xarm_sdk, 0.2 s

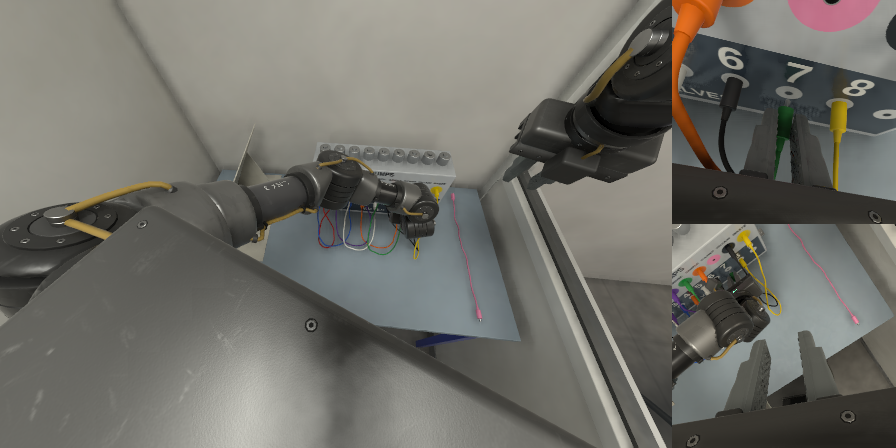R 464 -111 1350, 35 0 -94, 0 -100 -1, 25. L 640 41 936, 67 27 -69, 37 -93 0, 13. Base. Head 28 58. Camera 111 32 1608, 46 25 -85, 47 -88 0
right.set_servo_cartesian([464.2, -111.0, 1350.2, -179.6, -20.2, -0.3])
right.set_gripper_position(196)
left.set_servo_cartesian([640.3, 41.0, 935.6, 179.9, -46.2, 22.0])
left.set_gripper_position(98)
base.move(0.0, 0.0, 0.0)
head.move(28.0, 58.3)

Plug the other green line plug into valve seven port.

right.set_servo_cartesian([464.3, -110.8, 1350.1, -179.6, -20.2, -0.3])
left.set_servo_cartesian([641.4, 41.5, 934.7, 179.9, -46.2, 22.0])
left.set_gripper_position(52)
base.move(0.1, 0.0, 0.0)
head.move(28.0, 58.1)
